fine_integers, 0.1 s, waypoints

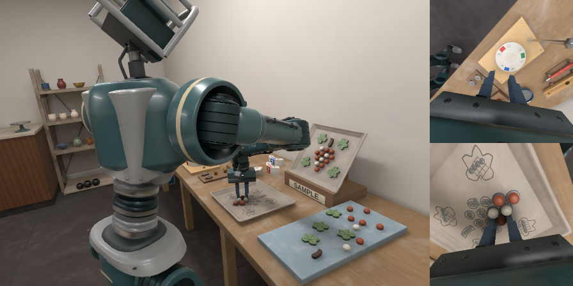R 436 10 18, 0 1 -100, -67 75 0, 23. L 590 460 222, 1 -1 -100, 99 17 1, 30. Base. Camera -327 -569 528, 70 66 -27, 66 -75 -8
43606,1007,1817,-11182,29353,84,2324,59039,45983,22225,20163,23968,-1,2990,0,0,0

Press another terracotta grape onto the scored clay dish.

43625,1021,1663,-11162,29363,106,2392,59062,45990,22214,20164,23970,-4,2990,-27,38,-6
